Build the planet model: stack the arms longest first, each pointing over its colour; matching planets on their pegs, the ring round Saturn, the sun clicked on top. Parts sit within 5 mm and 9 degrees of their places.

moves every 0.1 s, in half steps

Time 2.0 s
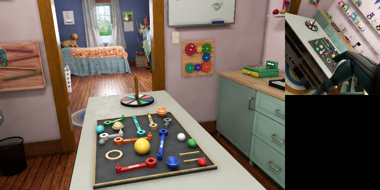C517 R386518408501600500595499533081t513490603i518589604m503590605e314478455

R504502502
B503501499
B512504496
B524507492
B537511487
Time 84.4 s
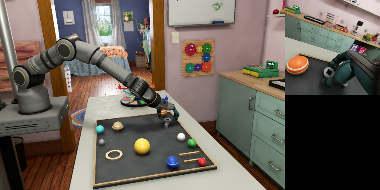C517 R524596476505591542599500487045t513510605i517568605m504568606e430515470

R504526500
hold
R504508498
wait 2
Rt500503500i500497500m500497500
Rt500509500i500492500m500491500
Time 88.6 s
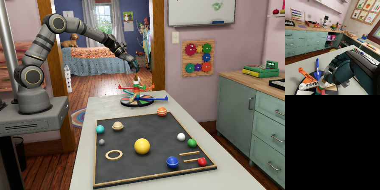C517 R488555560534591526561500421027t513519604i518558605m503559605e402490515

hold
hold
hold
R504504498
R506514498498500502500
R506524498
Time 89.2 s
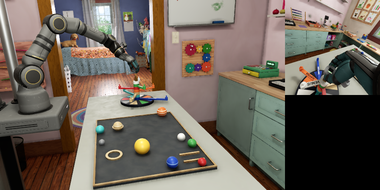C517 R488556561533591525561500421027t513519604i518558605m503559605e402490515

R506536500496500504500
R506540500
R504542500
R504540498
R502538498
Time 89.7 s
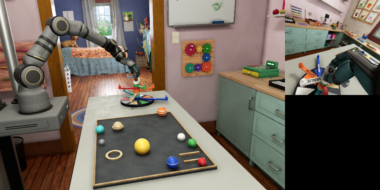C517 R489563561532592524561499421027t513519604i518558605m503559605e404492517

R502538498
R502536498
R502530498
R502520498
hold
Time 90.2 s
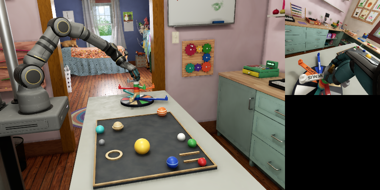C517 R489568561532592524561499421027t513519604i518558605m503559605e405494519

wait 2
Rt500511497i499493498m500495499
R502504500t499500500i499500500m500499500
Rt500499500i500501500m500501500
R502502500t500499500i500502500m500502500
Rt500499500i500502500m500502500
R502500498t500498500i500502500m500503500
R495492492t500492500i500508500m500508500
R487480487t500491500i500509500m500508500
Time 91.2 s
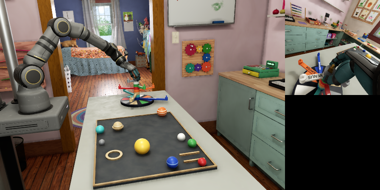C517 R488568561532592524561500421037t513515605i518564605m503564606e405494519

R474460476502502500500t500493500i500507500
R465444465502504502500
R465442447504506504500t500499500
R474452428504506506500
R493472396504506506500
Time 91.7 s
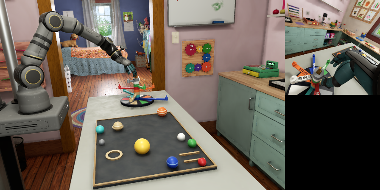C517 R483558554532592525559501420050t513508605i518570605m503570606e398487512

R511490365503504508500
R527506339499500510500
R536518326497496510500
R543528322493492511500
R545532322491490511500
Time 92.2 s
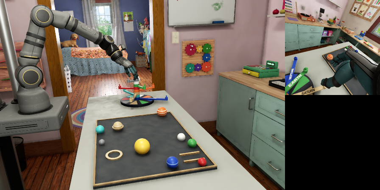C517 R485558530527593525559505419050t513508605i518570605m503570606e394482501

R549536319487486511500
R549536321485484509500
R549538321483482509500
R549538321483482507500
R549538321480480506500
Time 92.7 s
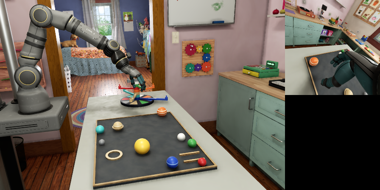C517 R493564497519596520566502425050t513508605i518570605m503570606e399483495

R549538321480478504500
R549538321478476500500
R549538321478474498500
R549538321476474496500
R549538321476472496500
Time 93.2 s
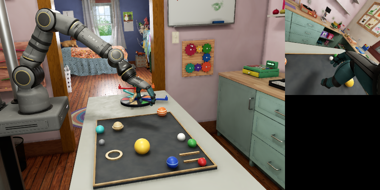C517 R503571460515599508577493437050t513508605i518570605m503570606e409488485

R549538321475472494500
R549538321475472492500
R547540321475472490500
R548540323477472490500
R548542323479474490500
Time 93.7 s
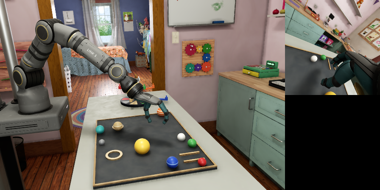C517 R511578428518598496587482454050t513508605i518570605m503570606e416500463

R548542325483478487500
R543542338489484489500
R534542359493490491500
R524542396495496492500
R515540433
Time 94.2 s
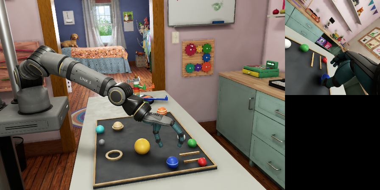C517 R519585400525596491590474466050t513508605i518570605m503570606e415525441

R507530465
hold
R505510492500500500500
hold
hold
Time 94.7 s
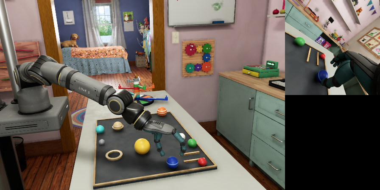C517 R519589395526596490590472466050t513508605i518570605m503570606e416531439

hold
R504510498
R504518498
R504532498
R504542498
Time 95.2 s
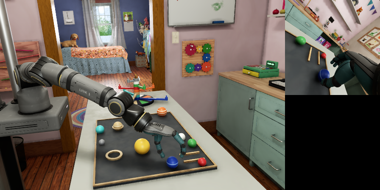C517 R519591395526596490590472466050t513508605i518570605m503570606e416532439

R504542498
R504536498
R504524498
hold
hold
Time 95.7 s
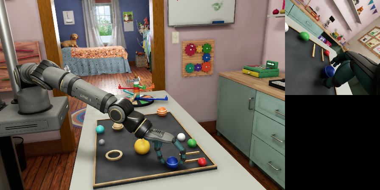C517 R519596396526596490590472466050t513508605i518570605m503570606e417535439

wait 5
R506504496
hold
hold
hold
hold
Rt500506500i500494500m500494500
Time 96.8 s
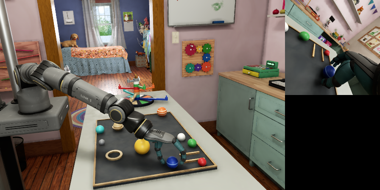C517 R519596396526596490590472466049t513508605i518570605m503570606e417535439

Rt500511500i500489500m500488500
Rt500512500i500488500m500488500
Rt500511500i500488500m500487500
Rt500502500i500497500m500499500
Rt500507498i500497499m500498498
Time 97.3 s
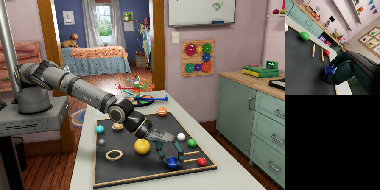C517 R519596395526596490590472466031t513516605i518559606m503559606e417535439

Rt501515496i500493497m501496497
Rt501520494i499489496m501493497
R504498498t501519495
R504488500t501513497i499491498m500493498
R505476516e492462497
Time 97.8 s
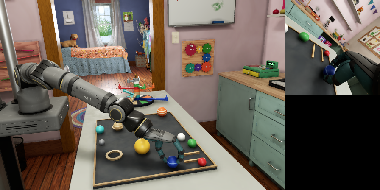C517 R519595396526596490590472466029t513518604i517559605m503559605e417535439

R508468544e493432511
R511466583500498500500e500404530
R514468623500496500500e516378567
R512474651500494502500e526372598
R512478668502492502500
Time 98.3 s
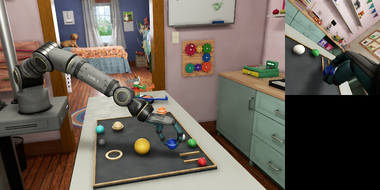C517 R521589415526596490591472468029t513517604i517559605m503559605e419520446

R510480674502490502500
R511482678502488500500
R513484680502488500500
R513486680500488500500
R513488682500488500500
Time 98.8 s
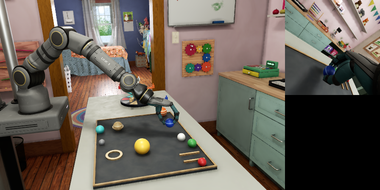C517 R523586445526596493593473474029t513517604i517558605m503559605e425505472

R513490684500488500500
R513492686500486500500
R515492685500486500500
R515494685500486500500
R513496686500486500500
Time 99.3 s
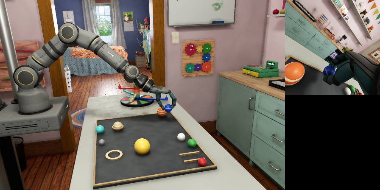C517 R526583483527596495595472483029t513517604i517558605m503559605e425503496

R513496686500486500500
R513496686500486500500
R513496686500486500500
R513498686500488500500
R513500686500488500500
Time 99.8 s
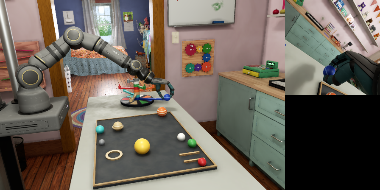C517 R528582518528596497596472491029t513517604i517558605m503559605e422507514

R513502686500490500500
R512506674t500515497
R511510652t500517496i500490498
R508514618502496500500t501519495i500489497m500493498
R506518578502498500500t501520495m500492498
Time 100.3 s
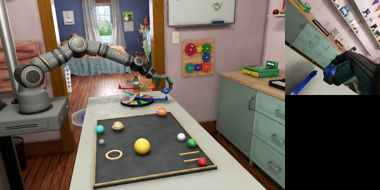C517 R530583547527596498596472495028t513518604i518558605m503559605e422518526

R505518542
Rt501517496i500491498m501493498
Rt501514497i500493498m501494498
hold
hold
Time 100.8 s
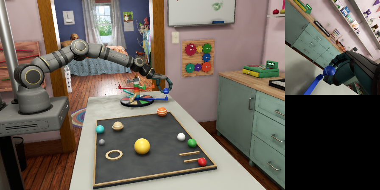C517 R530584551528596499596472495028t512517604i518558605m504559606e422522528

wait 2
R504510500
R506514501
R506518501
R506516500498500500500
R504514500
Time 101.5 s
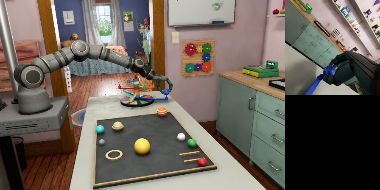C517 R531586551528596498596472495028t512517604i518558605m504559606e423523528

R502514500
R502514500t502514497
R502516500
hold
Rt502515497i499492499
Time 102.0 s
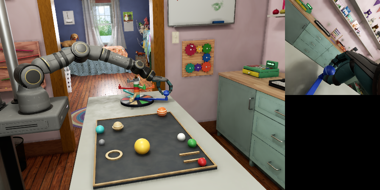C517 R531588551528596498596472495028t513517604i518558605m504559605e423525528

Rt502517496i499490498m500493498
Rt502519495i499489497
Rt502519495i499488497m500492497
hold
R504508496500500502500
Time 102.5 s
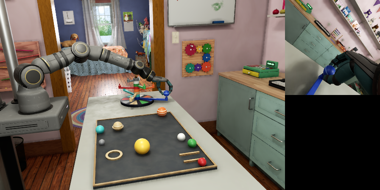C517 R531588551528596498596472495028t513518604i518559605m503559605e423525529

R504514496500500504500
R506520496502500506500
R506526496503500510500
R506528498503500512500
R506524496
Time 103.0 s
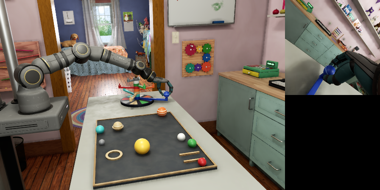C517 R531590551525597499597475495028t514518604i518559605m503559605e425526527

hold
R502508498500500500500
R500502498498500494500
R500500498
hold
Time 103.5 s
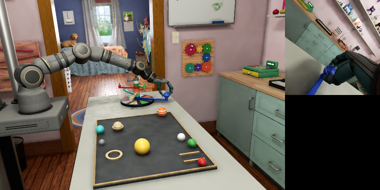C517 R531590551524597499597476495028t514518604i518559605m503559605e425526527

hold
Rt499513497i500492498m501494499
hold
hold
hold
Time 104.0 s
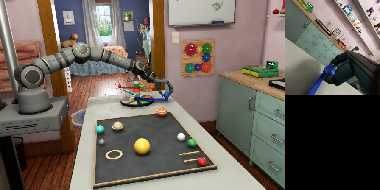C517 R531590551526597498597474496028t514518604i518559605m504559606e424526527

hold
R502502500
hold
hold
R502502500t500507499i500496499m500497499
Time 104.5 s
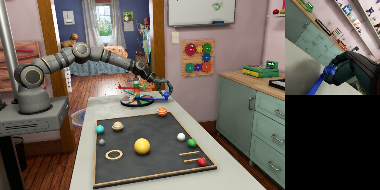C517 R531590551526597498597474496028t513518604i518559605m504559606e424526527

R502502500t501500500i500500501m500499500
Rt500499500i500501500m500501500
R502502500t500499500i500501500m500502500
Rt500498500i500502500m500502500
R502500500t500497500i500503500m500503500
